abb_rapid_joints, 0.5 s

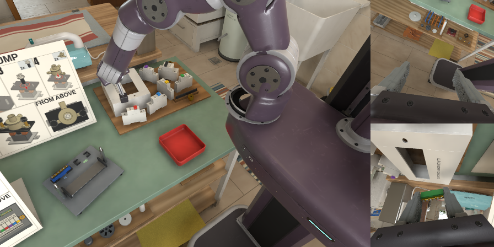R joints 57 27 74 49 -100 37 118, 217 -678 946, -24 -73 -64, 95 -5 -29, 47. L joints 34 30 10 131 55 44 16, 315 208 1030, 9 -63 -77, -98 -20 6, 94. Torso joints 805. Base. Camera 430 30 1489, -41 -52 -75, -82 57 5
T_ROB_R: MoveAbsJ [57.3,26.8,74.0,49.3,-100.4,37.2,118.4], vmax, fine, tool0;
T_ROB_R: g_MoveTo 46.8;
T_ROB_L: MoveAbsJ [34.3,29.8,10.3,131.1,55.0,43.9,16.4], vmax, fine, tool0;
T_ROB_L: g_MoveTo 94.0;
Set_torso [805.1];
Set_base [0.0,0.0,0.0];

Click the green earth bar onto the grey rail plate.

T_ROB_R: MoveAbsJ [43.8,25.1,68.5,57.2,-84.2,26.4,113.2], vmax, fine, tool0;
T_ROB_R: g_MoveTo 36.9;
T_ROB_L: MoveAbsJ [34.4,29.8,10.3,131.0,54.9,44.0,16.4], vmax, fine, tool0;
